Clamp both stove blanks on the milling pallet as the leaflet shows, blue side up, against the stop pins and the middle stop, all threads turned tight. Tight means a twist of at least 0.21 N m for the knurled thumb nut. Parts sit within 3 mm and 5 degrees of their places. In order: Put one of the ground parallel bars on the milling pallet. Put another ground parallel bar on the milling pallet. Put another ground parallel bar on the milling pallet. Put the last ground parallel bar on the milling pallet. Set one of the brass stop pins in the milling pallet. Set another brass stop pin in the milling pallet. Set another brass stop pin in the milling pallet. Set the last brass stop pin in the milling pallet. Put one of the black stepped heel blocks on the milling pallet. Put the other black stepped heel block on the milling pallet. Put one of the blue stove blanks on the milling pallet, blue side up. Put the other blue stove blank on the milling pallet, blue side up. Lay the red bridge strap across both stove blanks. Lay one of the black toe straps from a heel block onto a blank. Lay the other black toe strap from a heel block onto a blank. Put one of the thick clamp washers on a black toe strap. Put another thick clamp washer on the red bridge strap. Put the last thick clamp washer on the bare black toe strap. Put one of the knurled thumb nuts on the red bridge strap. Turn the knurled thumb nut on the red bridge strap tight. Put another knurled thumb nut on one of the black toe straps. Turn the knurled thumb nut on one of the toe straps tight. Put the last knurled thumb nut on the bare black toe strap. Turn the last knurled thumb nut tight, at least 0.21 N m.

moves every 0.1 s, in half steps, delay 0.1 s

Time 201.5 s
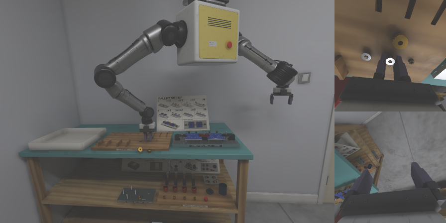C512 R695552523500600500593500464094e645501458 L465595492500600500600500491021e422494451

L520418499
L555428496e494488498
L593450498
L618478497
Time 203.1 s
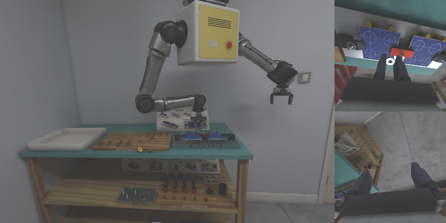C512 R695552523500600500593500464094e645501458 L548580488500600500600500491021e466531467

L530522498
L508518498
hold
hold
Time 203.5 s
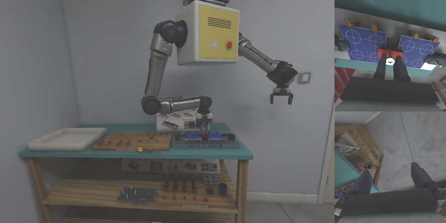C512 R694552523500600500593500464094e645501458 L554583488500600500600500491021e475534467

L500500500
L500500500502500501500
hold
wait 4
L497502501498500499500
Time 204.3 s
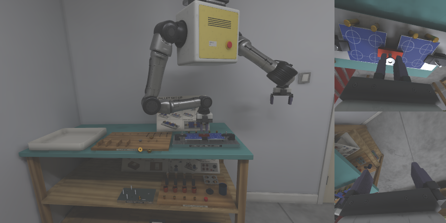C512 R694552523500600500593500464094e645501458 L554583488500600501600500491021e475534467

hold
L497504501
L500504500
L500508500
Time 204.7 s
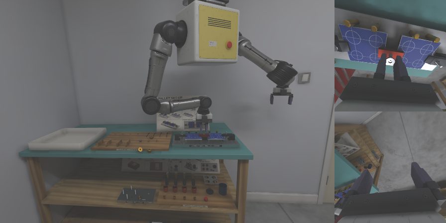C512 R694552523500600500593500464094e645501458 L553584488500600500600500491021e474534467

L500508500
L500510500
L500510500
L500510500
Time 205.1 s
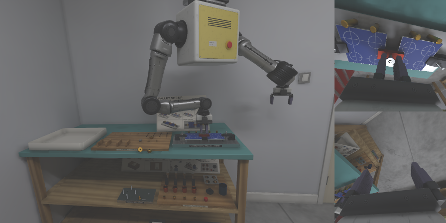C512 R694552523500600500593500464094e645501458 L553586488500600500600500491021e474534467

L500510500
L500510500
L500510500
L500510500
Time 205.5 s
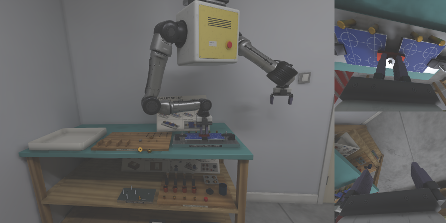C512 R694552523500600500593500464094e645501458 L553588488500600500600500491021e475534467

L500508500
hold
hold
L500500500500500500510
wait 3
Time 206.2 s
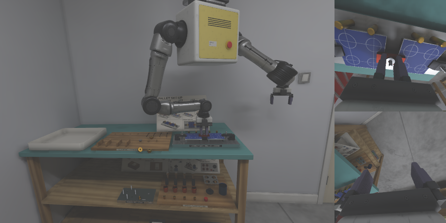C512 R694552523500600500593500464094e645501458 L553589488500600500600500491021e475534467

hold
hold
L498498499
L497480501
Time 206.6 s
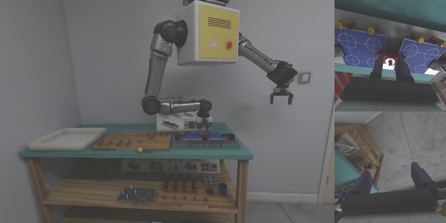C512 R694552523500600500593500464094e645501458 L553589488500600500600500491031e475534467

L490460501e487496505
L457454503e455486503
L417464505500500500507e422472494
L383480506e396456483
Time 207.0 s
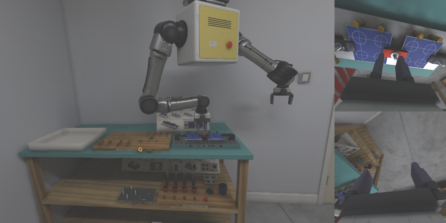C512 R695552523500600500593500464094e645501458 L548582488500600500600500491031e471533467

L370494507e385442478
L363502507e384432472
L361504506e389424469
L361504506e400418466
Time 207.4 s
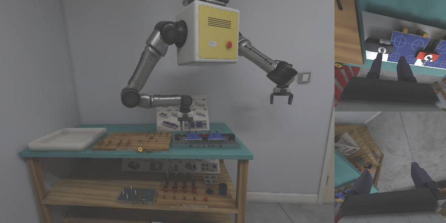C512 R694552523500600500593500464094e645501458 L521580490500600500600500491038e448522463

L362502508e408412465
L362502508e420410465
L362502508
L361504506
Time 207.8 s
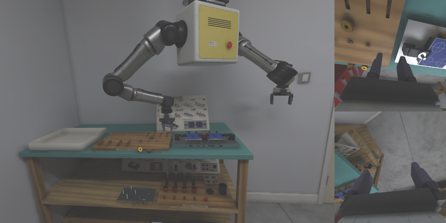C512 R694552523500600500593500464094e645501458 L493581491500600500600500491038e429504456

L363504507
L363504507
L367506507
L393520505
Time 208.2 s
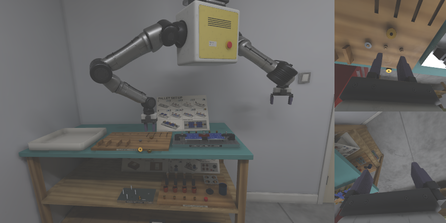C512 R694552523500600500593500464094e645501458 L465581493500600500600500491038e419487449

L422538505e492486504
L460548502e502508516
L484544502
L498528499
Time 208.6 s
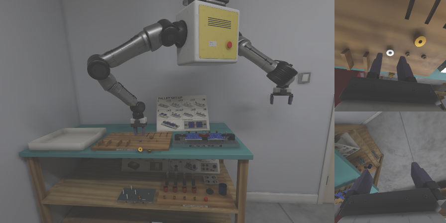C512 R694552523500600500593500464094e645501458 L451589494500600500600500491038e417483448

hold
L500500500
hold
hold
